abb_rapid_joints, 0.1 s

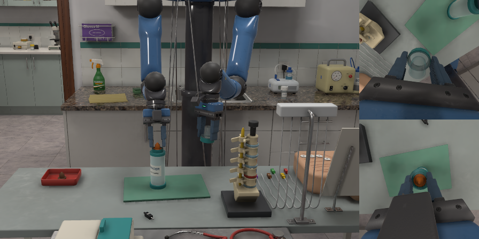R joints -11 9 103 0 -90 0, 561 -125 172, 38 8 -92, 19 -98 -1, 34. L joints -20 20 96 0 -111 156, 531 51 200, 7 -3 -100, -69 -72 -3, 51. Torso joints 831. Base. Camera 1847 41 634, -96 -7 -28, -7 100 1
T_ROB_R: MoveAbsJ [-10.5,9.3,102.9,0.5,-89.6,-0.3], vmax, fine, tool0;
T_ROB_R: g_MoveTo 33.5;
T_ROB_L: MoveAbsJ [-20.0,20.3,95.6,0.1,-111.3,156.5], vmax, fine, tool0;
T_ROB_L: g_MoveTo 50.9;
Set_torso [830.9];
Set_base [0.0,0.0,0.0];

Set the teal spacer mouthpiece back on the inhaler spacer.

T_ROB_R: MoveAbsJ [-10.5,9.7,104.4,0.5,-91.5,-0.3], vmax, fine, tool0;
T_ROB_L: g_MoveTo 41.0;
Set_base [0.1,-0.1,0.0];
